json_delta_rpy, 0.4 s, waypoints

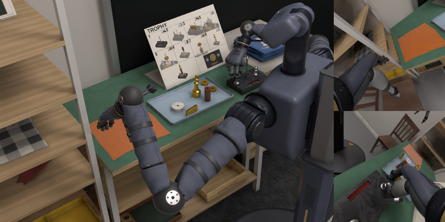R 479 -289 842, 0 4 -100, -12 99 4, 8, tips 16 34 124, 24 57 125, 6 57 125, -10 43 56, -22 42 51. L 407 454 1009, 0 0 -100, -100 0 0, 96, tips 15 12 123, 21 -106 124, 4 -106 125, -13 -107 122, -28 -104 102. Base. Camera -546 1112 1918, 59 -55 -59, -71 -70 -6

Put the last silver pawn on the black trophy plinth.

{"right": {"position": {"x": 0.1, "y": 0.1, "z": 0.2}, "grip": 0.10, "thumb": {"thumb_x": -0.4, "thumb_y": -1.8, "thumb_z": -0.3}, "index": {"index_x": -0.1, "index_y": 1.6, "index_z": -0.4}, "middle": {"middle_x": 0.1, "middle_y": 1.8, "middle_z": -0.1}, "ring": {"ring_x": -0.1, "ring_y": 0.2, "ring_z": -0.1}, "little": {"little_x": 0.5, "little_y": -0.2, "little_z": 0.5}}, "left": {"position": {"x": 0.0, "y": -0.1, "z": 0.0}}, "base": {"forward": 0.2, "left": 0.1, "turn_left": 0.0}}
